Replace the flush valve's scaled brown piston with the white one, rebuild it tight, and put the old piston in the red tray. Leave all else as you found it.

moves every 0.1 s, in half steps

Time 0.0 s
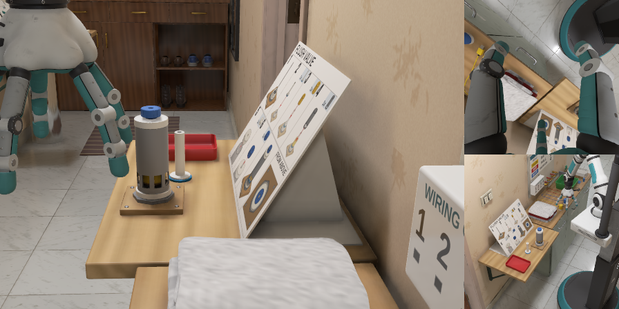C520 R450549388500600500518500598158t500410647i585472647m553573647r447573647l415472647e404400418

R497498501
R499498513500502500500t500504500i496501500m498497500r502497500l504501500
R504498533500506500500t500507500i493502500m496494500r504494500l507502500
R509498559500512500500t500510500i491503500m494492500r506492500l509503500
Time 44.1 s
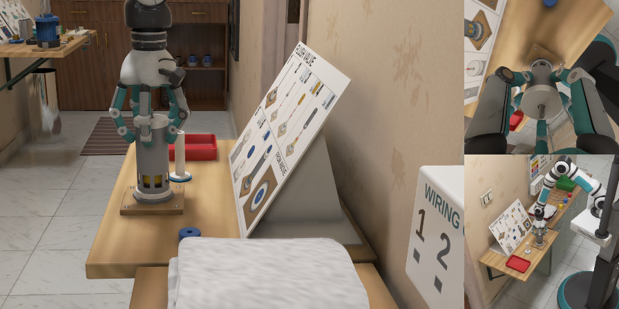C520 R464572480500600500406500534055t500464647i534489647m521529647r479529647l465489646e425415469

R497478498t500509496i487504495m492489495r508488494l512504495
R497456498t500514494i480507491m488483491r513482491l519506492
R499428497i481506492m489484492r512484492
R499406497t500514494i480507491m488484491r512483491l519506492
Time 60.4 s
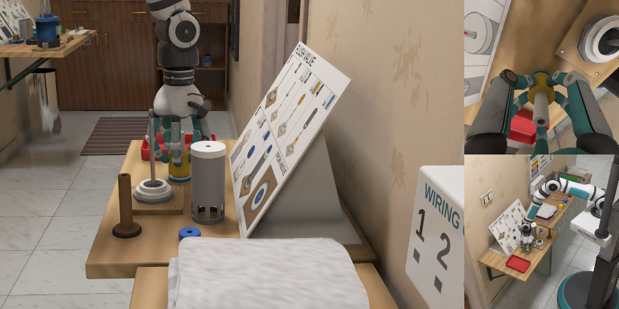C520 R473593510500600499406500535039t500472646i526491646m516522645r483523646l474491645e431440488

R498508499
hold
hold
R498500499500502500500t500507497i489502496m494492496r506491496l510504496
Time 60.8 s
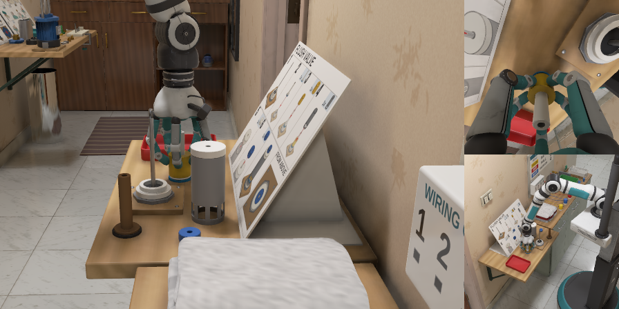C520 R473594510500600500406500535039t500472645i526491646m516522645r483523646l474492645e431441489

R498500499500504500500t500500501i499500500m500499500r500499500l501500500
R497500498500504500500t500499500i501500500m500501500r500501500l499500500
R497500498500504500500
R497500498500506500500t500500499m500500499r500500499l499500499
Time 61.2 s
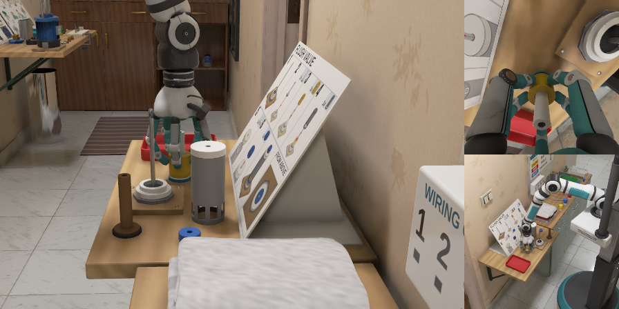C520 R473594510500600500408500538043t500470646i528491646m517524646r483524646l472491646e431440489

R497500498500506500500t500499500i501500500m500501500r499501500l499500500
R497498498500504500500t500497500i503499500m502503500r498503500l497499500
R497496498500504500500t500496500r498503500l497499500
R498484499t500498500i503499500
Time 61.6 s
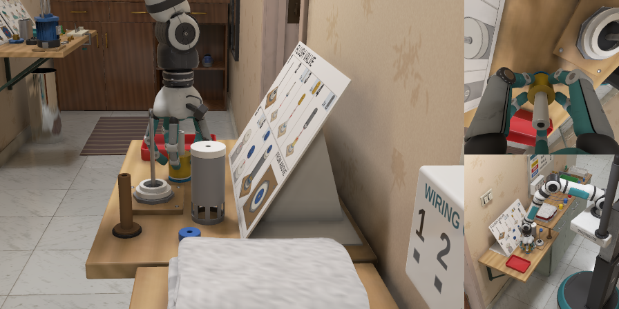C520 R473594510500600500409500542049t500467646i530490646m519526646r481527646l469490645e431440489

R498470499t500499500m501502500l498499500
R498464499500492500500t500499500i502499500l498499501
R498466499500484500500m501502500
R500478500t500499501m501501501r499501501
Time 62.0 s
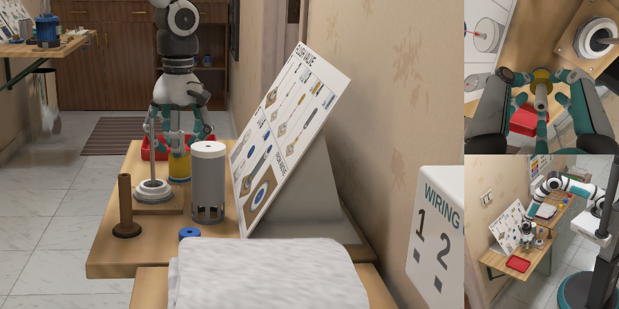C520 R473587510500600500406500535052t500466646i532489646m520528646r480528646l467489646e430435488

hold
hold
hold
R498494496t500502500m499498500r501498500l501500501
R498492496500504500500t500506500i496501501m497496500r503495500l504501501
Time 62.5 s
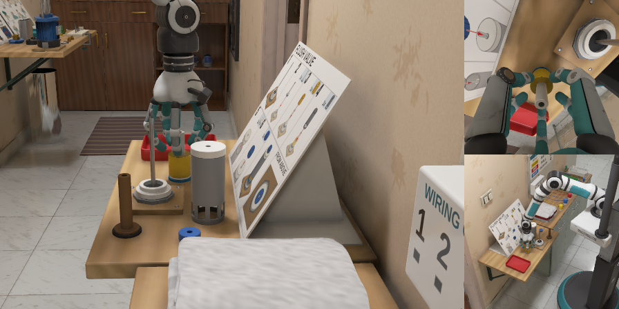C520 R473586510500600499406500535053t500466647i533489646m520528647r480528647l467489646e429434488

R498490499500506500500t500509500i493503501m495493500r505493500l507503500
R498492499t500510500i490504500m494491500r506491500l510503500
R498494499t500511500i489504500m493491500r507491500l511504500
R497496498501498498500t500511500i488504500m493490500r507490500l512504500
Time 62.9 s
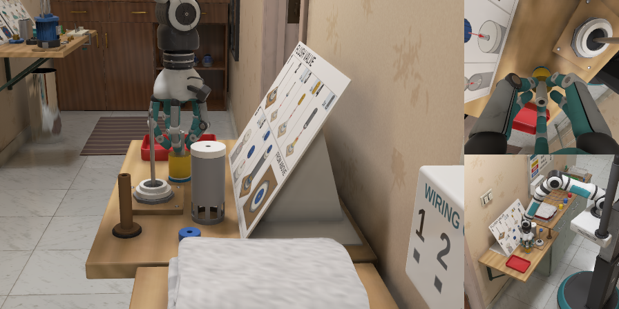C520 R473585510500600499407500538031t500478647i524493647m514519647r486520647l476492647e429433487

R498498499501496498500t500506499i492502499m496495499r504495499l506502499
R498498499500494500500t500505499i494502499m496495499r504495499l506502499
R498498499500494500500i495501498m497496498r503496498l505502498
R497494498500496500500t500509496i489504494m493490494r507490494l512504494
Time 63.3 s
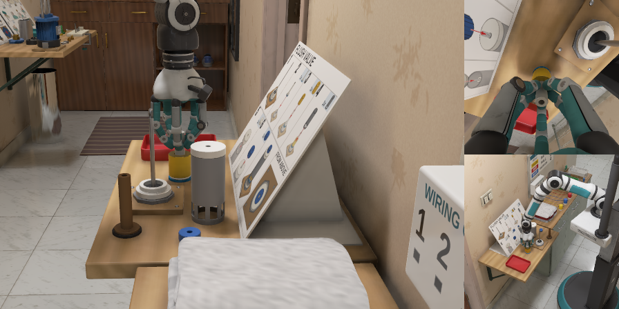C520 R473585510500600500406500534017t500484647i515495646m510513647r490514647l484495647e429433487

R497476498t500514492i483506489m489484488r512484488l518506489
R498454496m489485488
R497426493t500512493i485505491m489487490r510486490l516504490
R495404490t500511494i486504492m490488491l515504491
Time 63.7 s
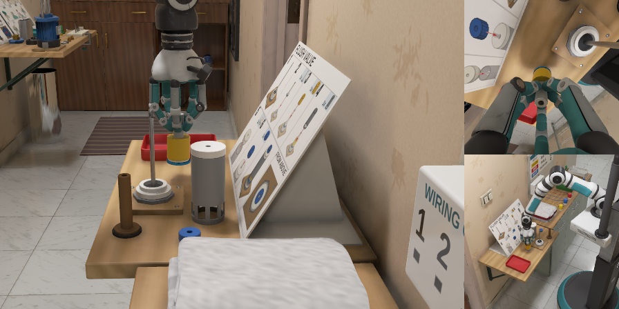C520 R473573509500600500406501534014t500486646i514496645m509512646r490513646l485496646e426426485

R494394483
R490394473i487504492
R487396464
R484402453
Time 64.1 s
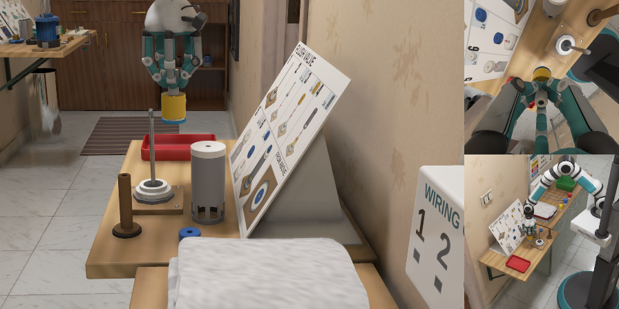C520 R471551503501600500406501534014t500485646i514495645m509512646r490513646l485496646e416408478

R480412439501502503500
R476424427
R472446418
R472468418
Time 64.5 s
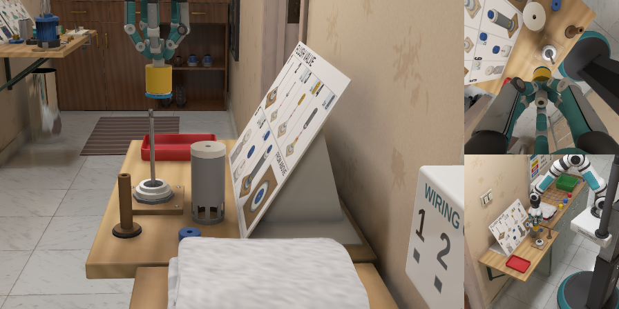C520 R466537487500600501406500535014t500485646i514495645m509512646r490513646l485496646e405396467

R478492436m489489492r510487491l515503491
R486508461
R492510481
R497502493498500499500
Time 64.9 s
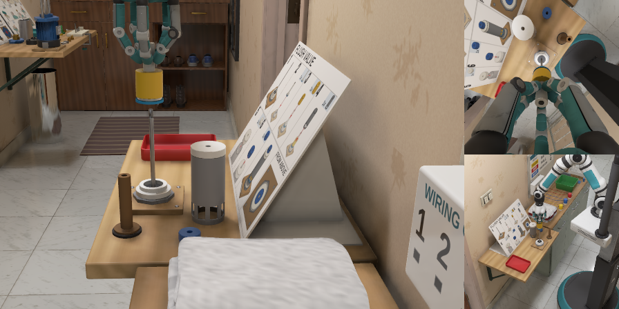C520 R464538479500600500406500534015t500485646i514496645m509512646r490513646l485495646e404394463

R497498498
Ri488504493r510488491
hold
R499504497
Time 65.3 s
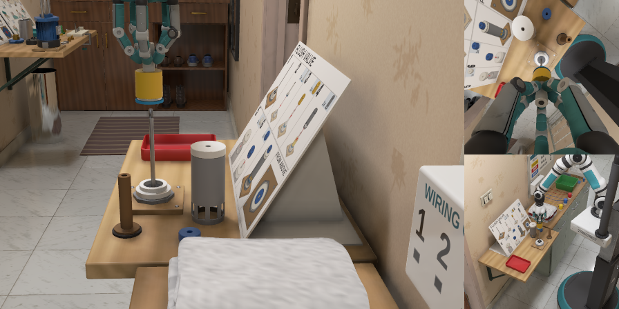C520 R464538480500600500406500534015t500486646i514496645m509512646r490513646l486495646e404394463

R499512497
R498514499
R498510499
R498508499
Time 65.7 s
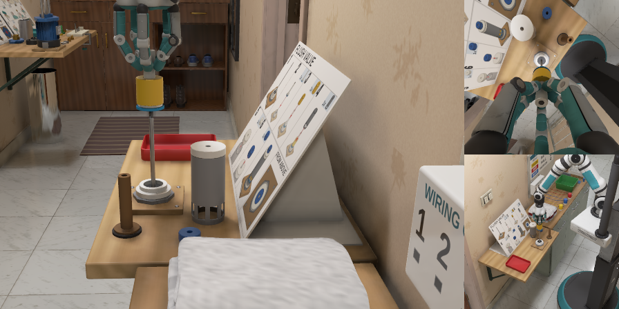C520 R464541479500600500406500534015t500486646i514496645m509512646r490513646l486495646e406395464

R498506499
R498506499
R497506498
R497504498
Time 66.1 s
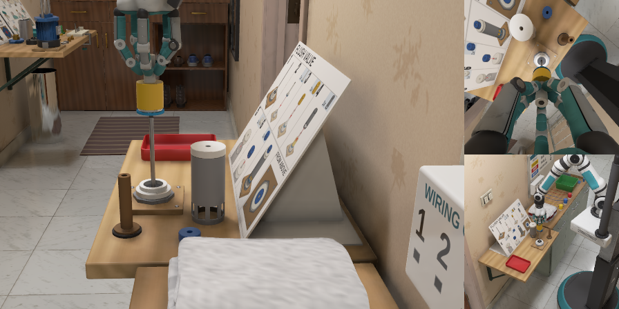C520 R464543479500600500406500534015t500486646i514496645m509512646r490513646l486495646e407396464

hold
hold
hold
R498516499
R498538496
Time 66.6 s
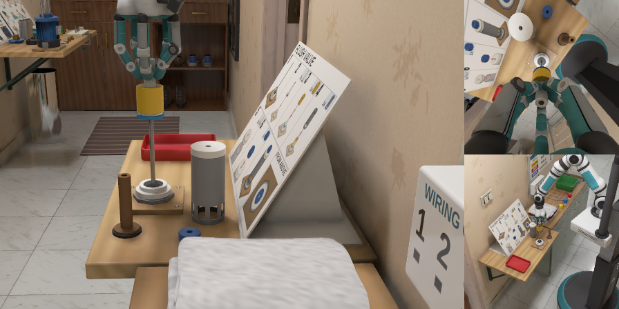C520 R464546480500600500406500534015t500486646i514496645m509512646r490513646l486495646e408397464

R498562496
R498578499
R498588499
R497590498
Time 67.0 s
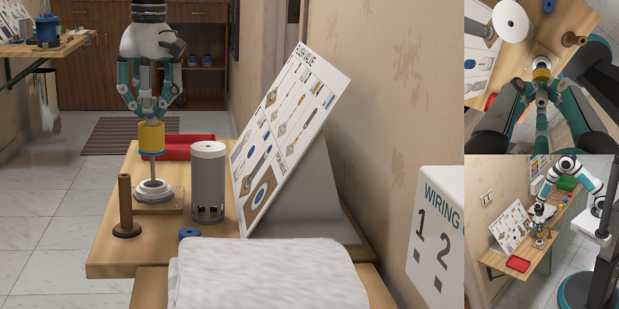C520 R464563479500600500406500534015t500486646i514496645m509513646r490513646l486495646e419407467

R497576498i488503493
R497558498
R497538498
R497522498
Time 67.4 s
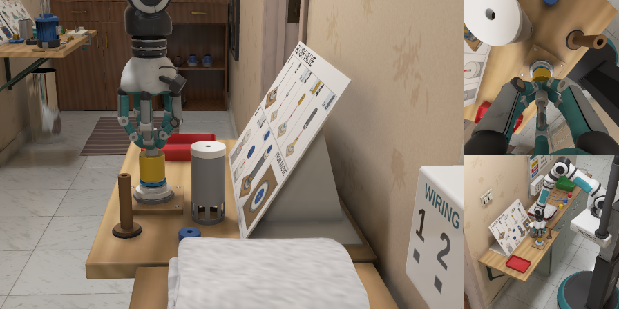C520 R464575479500600500406500534015t500485646i514496645m509512646r490513646l486495646e427418469

R498508499
R498502499
hold
hold
R498500499500504500500t500506497i494501497m494494496r506494496l507502496
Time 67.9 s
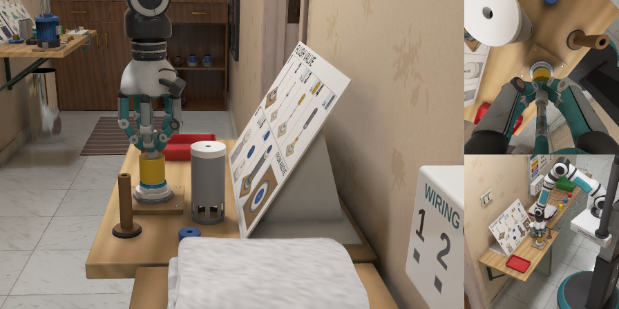C520 R464576479500600500406500534015t500486646i514496645m509512646r490513646l486495646e427419469

Rt500499500i499500500m500499500r500499500l501500500
R498500499500504500500i501500500m500501500r499500500l499500500
R498500499500506500500m500501500r499500500
R498500499500506500500t500499499i501500499r500501499l499499499
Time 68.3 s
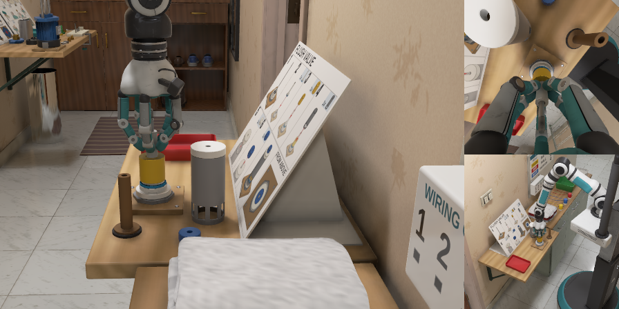C520 R464576479500600500408500538018t500484646i516495646m511514647r489514647l484495646e427419469

R497498498500504500500t500499500m500501500r499501500
R497498498500504500500t500494500i505498500m502504499r497504499l495498500
R498494499500506500500t500491500i509497501m505508499r495507500l491497501
R498476499t500489500i512496501m507509500r494509500l489496501
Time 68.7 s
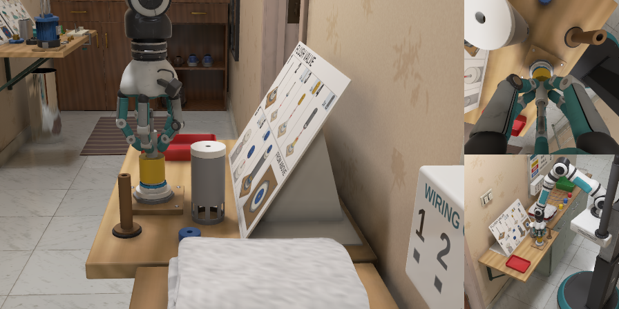C520 R464576479500600500409500542027t500479646i520494646m512517646r487517646l480493646e427418469

R498454499501500498500t500489501i512496501m507510501r493510501l488496501
R498428499501496498500t500489501i512496501m507509501r493510501l489496501
R497412498t500489500i512496500m507509500r493510500l488496500
R499418497500498500500t500489500i512496500m507510500r493510500l489496500
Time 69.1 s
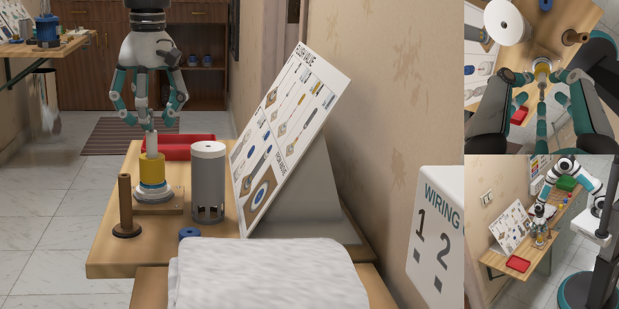C520 R464562479501600500409501540055t500465647i534489647m521528647r479529647l466489647e419408467

R506436494499496502500t500489500i511496500m507510500r493510500l488497500
R531458479t500491500i508497500m506508500
R557476464500496500500l495499500
R575498452l498499500
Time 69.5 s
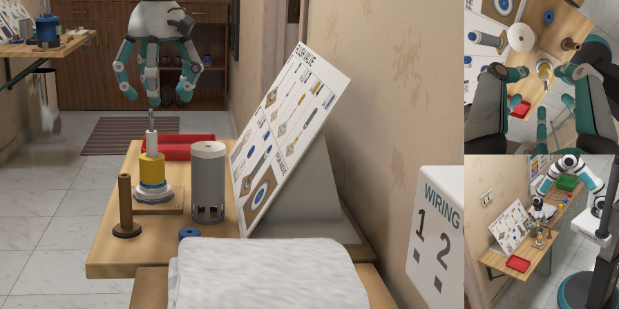C520 R469552477500600500408500539077t500453647i544486647m527538647r473538647l456486647e416404463

R583516447500496500500
R574536451
R559550460500498500500
R535550477500498500500
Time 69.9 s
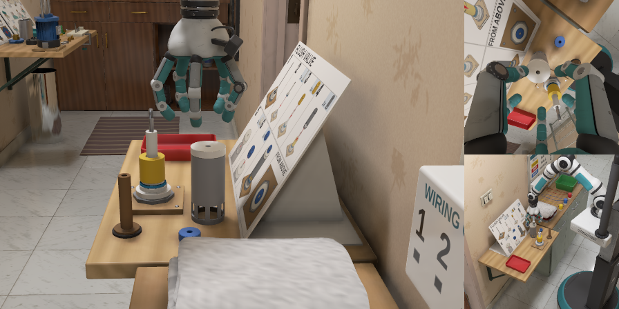C520 R487559465499600500407499536080t500452647i545485646m529539647r472539647l455485647e427415458

R513538489
R499520497499498497500
hold
hold
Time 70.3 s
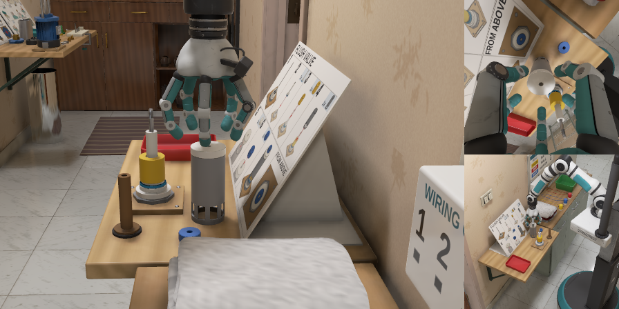C520 R489565464500600500406500535080t500452647i545485646m529539647r472539647l455485647e430419458

hold
R501516498t500502500i499501500m499499500r501498500l502501500
R501536498t500505500i495502500m497496500r503496500l505502500
R499550497t500505500r503496500
